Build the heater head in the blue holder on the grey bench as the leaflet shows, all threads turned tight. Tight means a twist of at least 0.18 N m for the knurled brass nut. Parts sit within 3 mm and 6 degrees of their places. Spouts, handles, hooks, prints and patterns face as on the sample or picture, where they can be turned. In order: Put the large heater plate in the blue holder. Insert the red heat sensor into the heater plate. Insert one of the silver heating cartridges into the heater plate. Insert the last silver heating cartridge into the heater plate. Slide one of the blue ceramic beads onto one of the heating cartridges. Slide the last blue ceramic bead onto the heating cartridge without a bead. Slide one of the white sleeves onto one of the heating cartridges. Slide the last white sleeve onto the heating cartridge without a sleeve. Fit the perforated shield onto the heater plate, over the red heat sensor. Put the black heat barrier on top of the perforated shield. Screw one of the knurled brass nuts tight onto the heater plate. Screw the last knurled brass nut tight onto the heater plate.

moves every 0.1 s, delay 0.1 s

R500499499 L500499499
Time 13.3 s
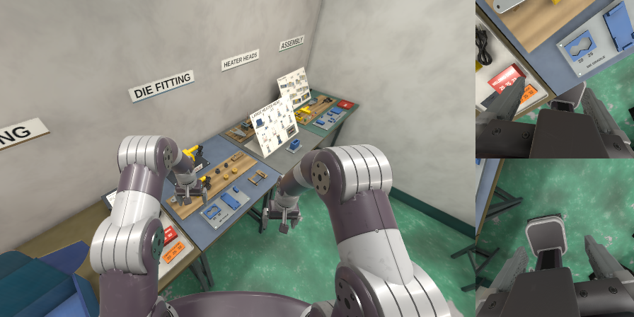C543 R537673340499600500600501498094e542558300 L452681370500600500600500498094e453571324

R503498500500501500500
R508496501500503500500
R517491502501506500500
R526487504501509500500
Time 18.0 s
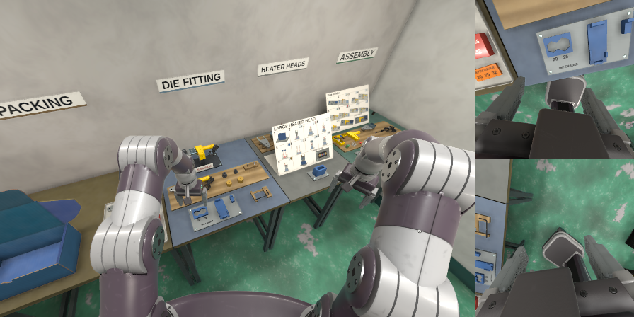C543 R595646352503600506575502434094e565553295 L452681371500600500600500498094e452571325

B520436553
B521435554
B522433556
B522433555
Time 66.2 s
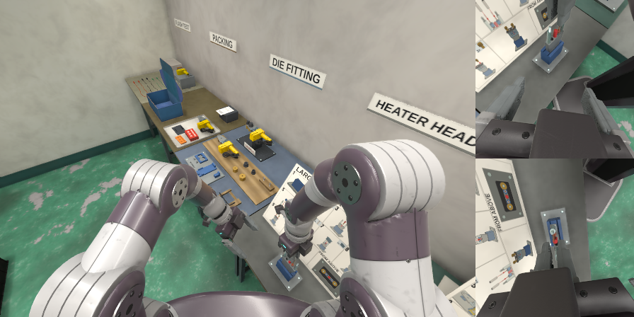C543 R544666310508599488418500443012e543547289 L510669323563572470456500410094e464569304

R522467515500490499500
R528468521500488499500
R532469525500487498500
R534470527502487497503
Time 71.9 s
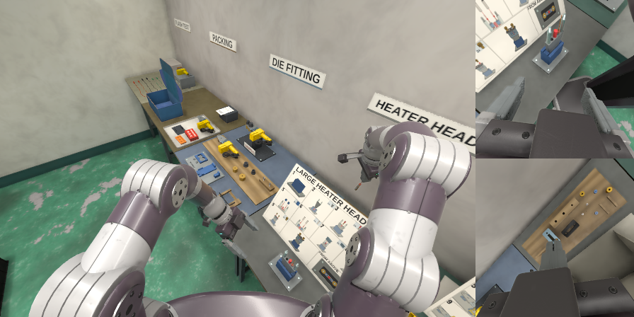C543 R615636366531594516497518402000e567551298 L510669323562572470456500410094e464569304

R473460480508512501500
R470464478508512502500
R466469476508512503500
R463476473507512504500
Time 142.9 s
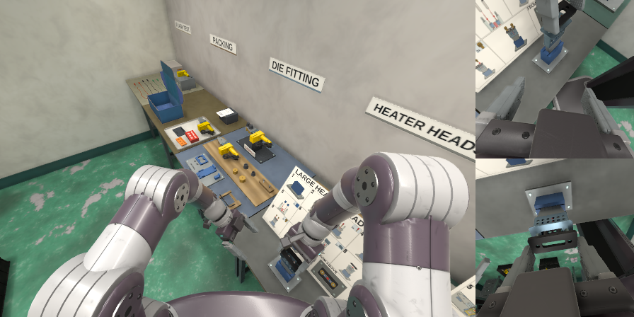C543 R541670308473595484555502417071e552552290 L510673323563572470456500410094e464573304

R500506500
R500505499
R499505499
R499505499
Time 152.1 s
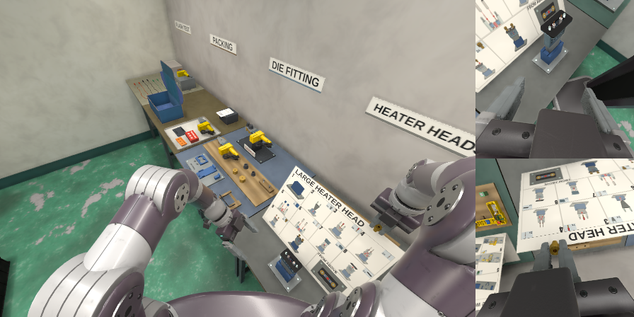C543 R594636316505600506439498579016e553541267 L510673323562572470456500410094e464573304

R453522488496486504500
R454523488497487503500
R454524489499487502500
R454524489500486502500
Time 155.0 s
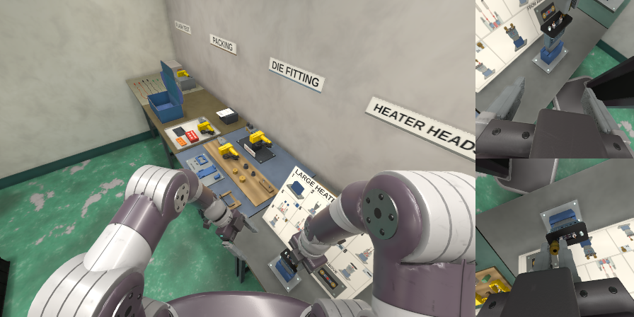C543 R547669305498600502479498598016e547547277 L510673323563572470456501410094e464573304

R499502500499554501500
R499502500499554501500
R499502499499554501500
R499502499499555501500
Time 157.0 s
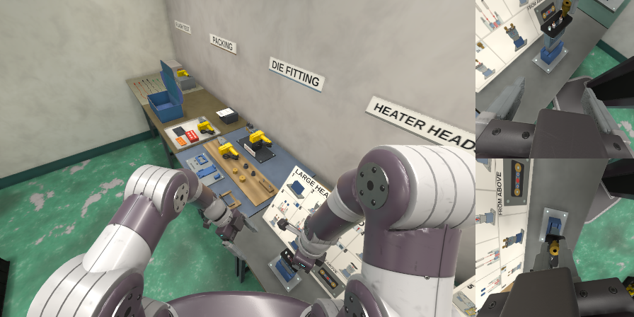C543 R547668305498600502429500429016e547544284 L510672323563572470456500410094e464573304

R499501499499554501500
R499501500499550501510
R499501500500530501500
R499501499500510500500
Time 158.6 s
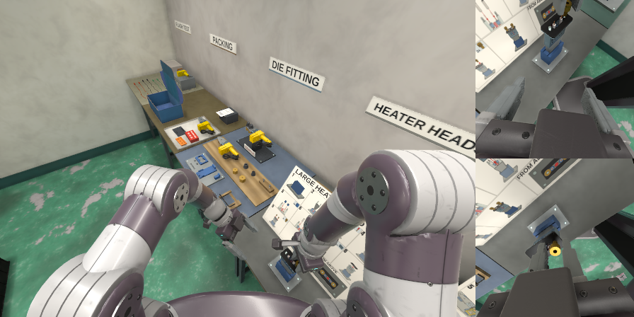C543 R547669305499600501533502405026e547545282 L510672323563572470456500410094e464573304

R500499500501446499500
R500500499501446499500
R499500499501446499500
R499499499500446499500
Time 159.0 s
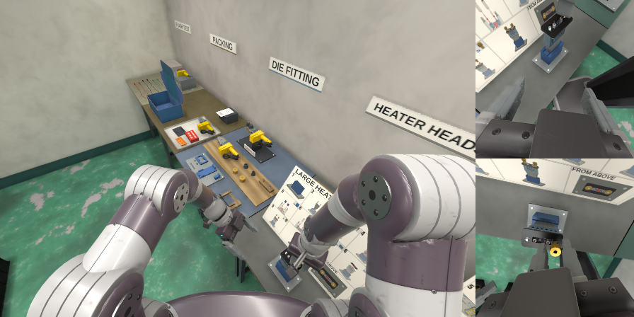C543 R547669305498600502592502461026e547546281 L510672323563572470456500410094e464573304

R500499499500446499500
R500499499501445499500
R500499499501446499500
R500500499501447499500
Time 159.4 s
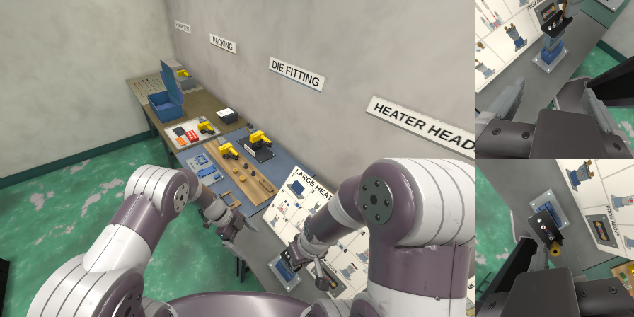C543 R547669305498600502591501542026e547546280 L510672323563572470456500410094e464573304

R500500499501446499500
R500499499501445499500
R500499499501446499500e500499502
R500499499501447499500
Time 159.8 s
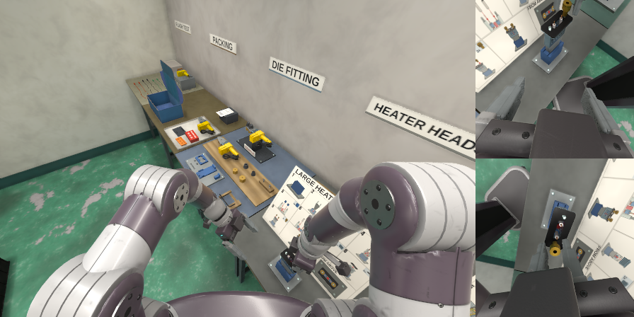C543 R547669305498600502529499596026e547546280 L510672323563572470456500410094e464573304

R500500499500446499500
R500500499501446499500
R499499500501446499500
R499499500501445499500
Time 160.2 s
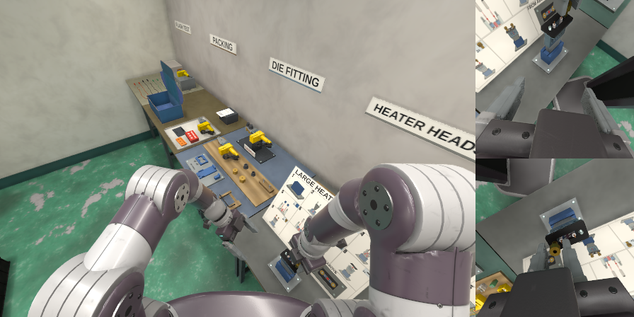C543 R547670305498600502449498586026e547547279 L510673323563572470456500410094e464573304

R500499499501446499500
R500499499501451499500
R500499499501469500500
R500500499500490500500
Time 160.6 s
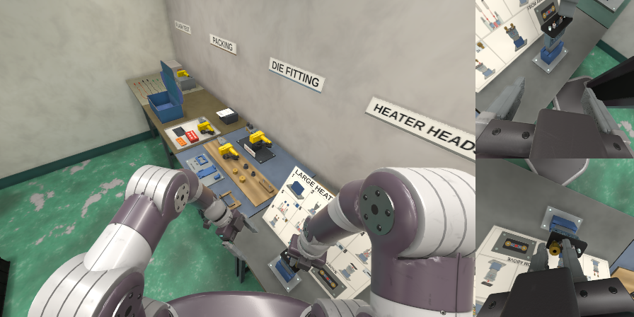C543 R547669305498600502406498534026e547547278 L510673323563572470456500410094e464573304

hold
R499499500500500500474
hold
R500499499
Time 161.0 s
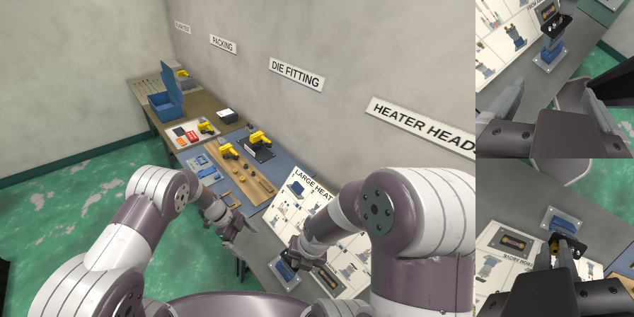C543 R547670305498600501406498533016e547547278 L510673323563572470456500410094e464573304

hold
hold
hold
R500499499500523500500
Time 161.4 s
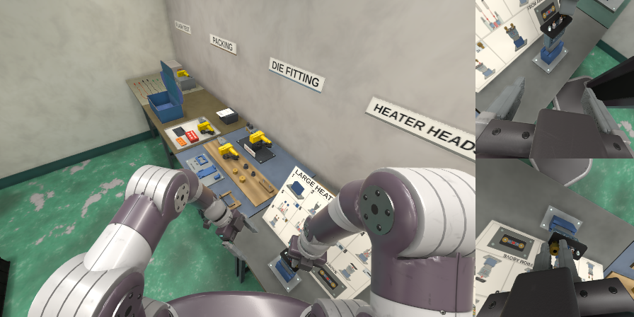C543 R547670305498600501406498533016e547547278 L510673323563572470456500410094e464573304

R500499499500547501500
R500499499499554501500
R499499499499554501500
R499499499499554501500
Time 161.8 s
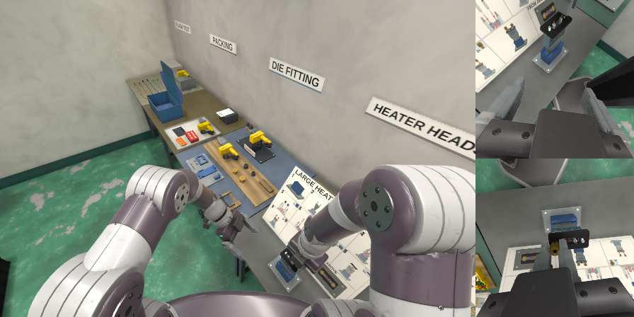C543 R547670305498600502455498589016e547547279 L510673323563572470456500410094e464573304

R499499499499554501500
R499499499499554501500
R499499499499554501500
R499499499499554501500
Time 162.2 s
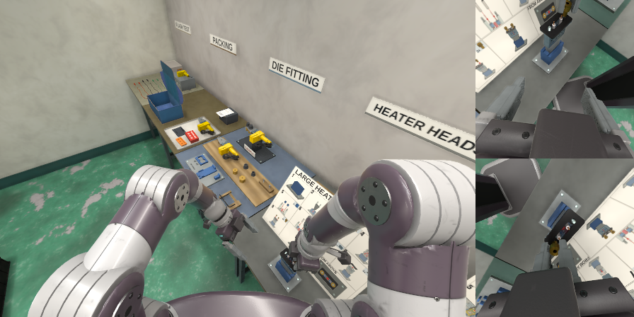C543 R547670305499600502536499593016e547546281 L510673323563572470456500410094e464573304

R499499499499555501500
R499499499499555501500
R499499499499554501500
R499499499499554502500
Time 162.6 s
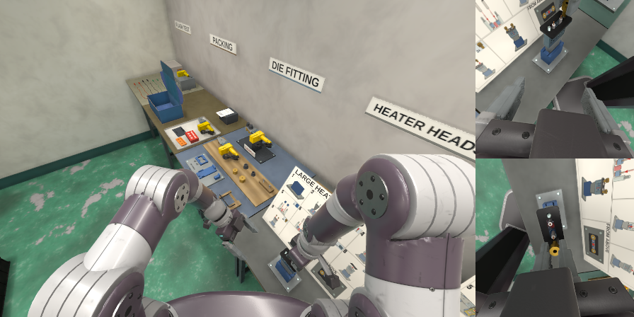C543 R547670305499600502593500536016e547546282 L510673323563572470456500410094e464573304

R499499499500555502500
R499499499500555501500e500502496
R499499500499554501500
R499499500499554502500
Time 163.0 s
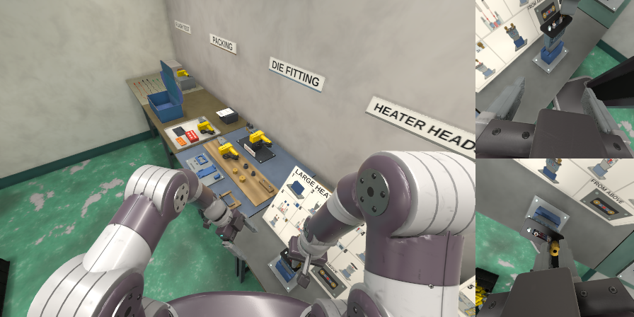C543 R547669305499600501589502455016e547545282 L510672323563572470456500410094e464572304

R499499499500555501500
R499499499500555501500
R499499499499553501500
R500499499499554501500
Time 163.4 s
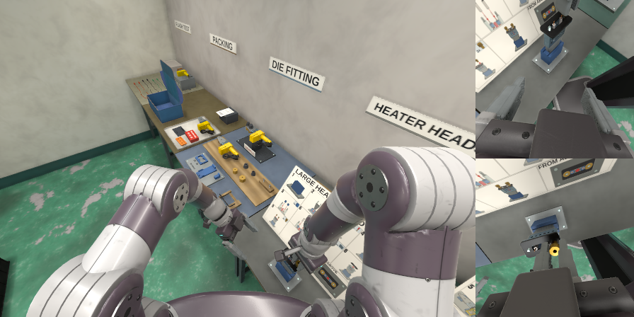C543 R547669305499600501526502403016e547544284 L510672323563572470456500410094e464573304

R500499499500554501500
R499499499500554501500
R499499499500554501500
R499499499500554501500
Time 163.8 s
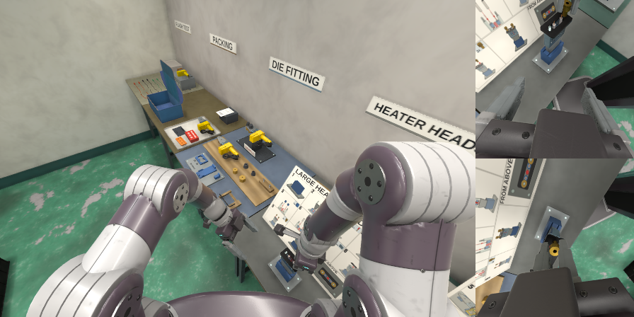C543 R547669305499600502446501416016e547544286 L510672323563572470456500410094e464573304

R500499499499554501500
R500499499499554501500
R499499499500550501510
R499499499500530501500
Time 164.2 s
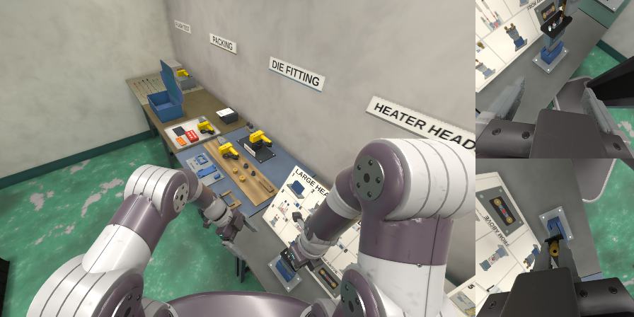C543 R547669305499600502402499482018e547544286 L510672323563572470456500410094e464573304

R499499499500510500500
hold
R500500499500496500500
R500499499500476500500
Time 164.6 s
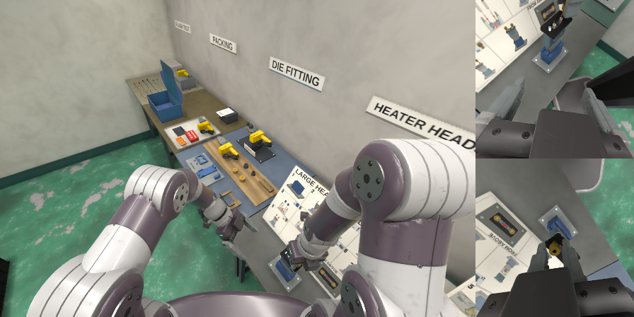C543 R547669305499600502401499488026e547544286 L510672323563572470456500410094e464573304

R500499499501456499500
R500499499501447499500
R500499499501446499500
R500499500501447499500
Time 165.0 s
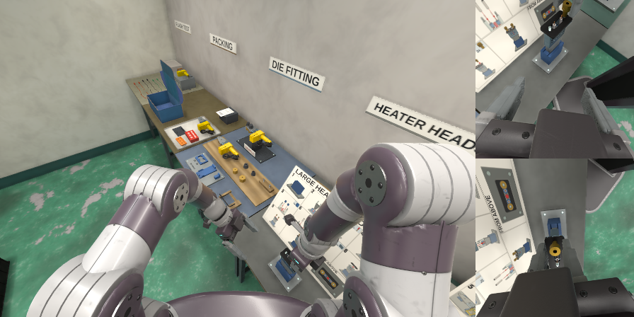C543 R547669305499600502435501424026e547544284 L510672323563572470456500410094e464573304

R499499500501446499500
R499500499500445499500
R500500499500446499500
R500499499501446500500
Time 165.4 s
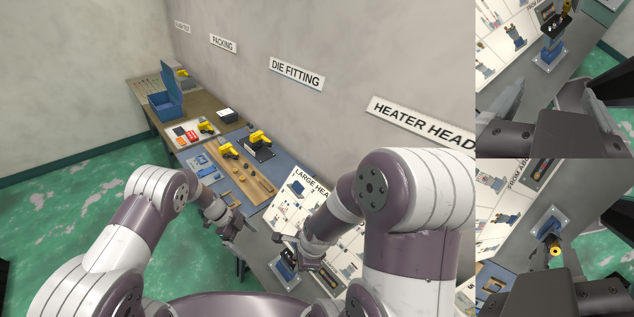C543 R547669305499600501513502401026e547545283 L510672323563572470456500410094e464573304

R500499499501446500500
R500499499501446499500
R500499499501447499500
R499499499501446499500
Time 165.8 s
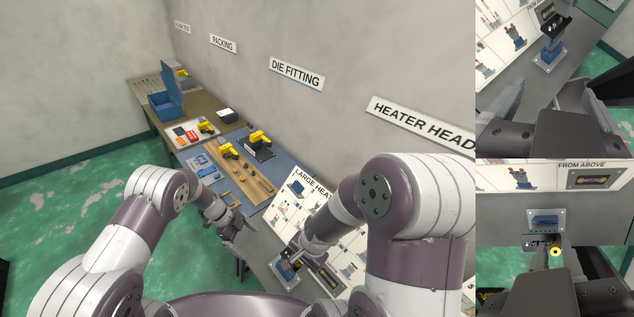C543 R547669305498600502582503443026e547545281 L510672323563572470456500410094e464573304

R499500499501446499500
R500500499501446499500
R500499500501446499500
R500499499501445499500
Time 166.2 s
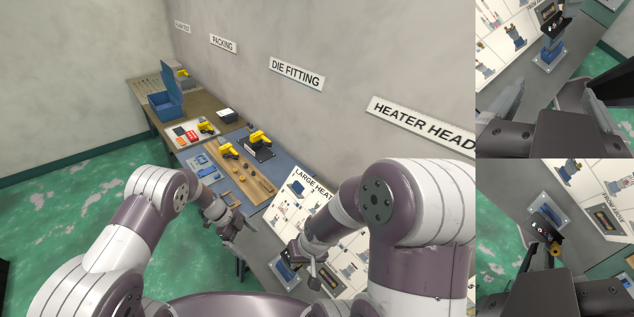C543 R547669305498600502597502522026e547546280 L510672323563572470456500410094e464573304

R500499499501446499500e500499502
R500500499501446499500
R500500500501446499500
R500499499501447498500
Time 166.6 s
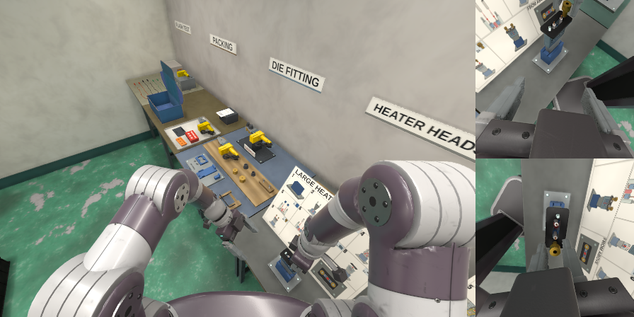C543 R547670305498600502549500587026e547547280 L510673323563572470456500410094e464573304

R500499499501446499500e499500500
R500499499501446499500
R500499499501446499500
R499499499501446499500
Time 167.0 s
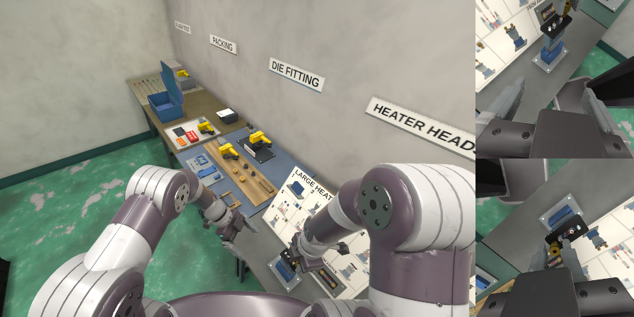C543 R547670305498600502469498595026e547547279 L510673323563572470456500410094e464573304

R499500499501445499500
R500500500501446499500
R500499500501450499500
R500499499501469500500
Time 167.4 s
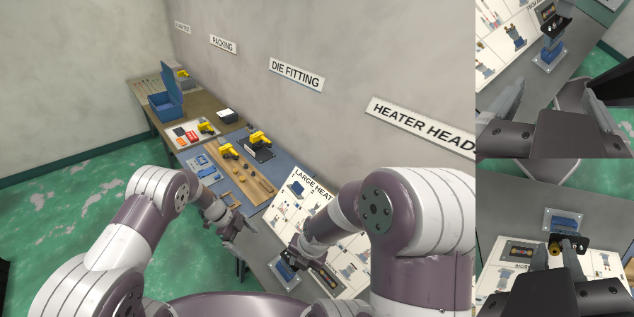C543 R547670305499600502409498542026e547548278 L510673323563572470456500410094e464573304

R500499499500490500500
hold
R499499499500500500474
hold
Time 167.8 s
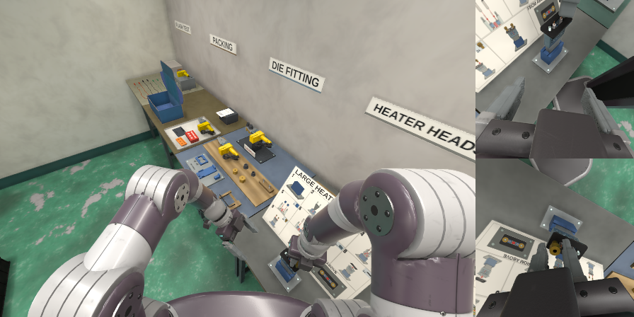C543 R547670305498600502406498533016e547548278 L510673323563572470456500410094e464573304

hold
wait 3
R500500499500524500500
R500500499499547501500
R500500499499554501500
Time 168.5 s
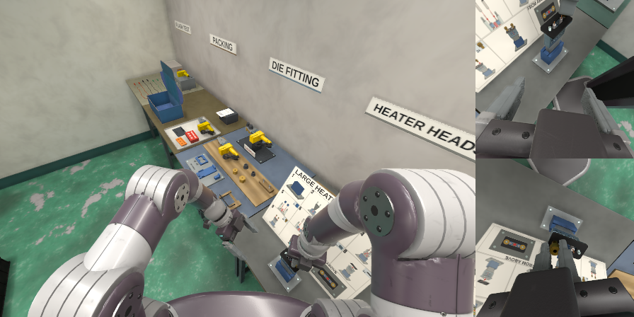C543 R547670305498600502417498555016e547547278 L510673323563572470456500410094e464573304

R500500499499554501500
R499500499499553501500
R499500499499553501500
R499500499499554501500
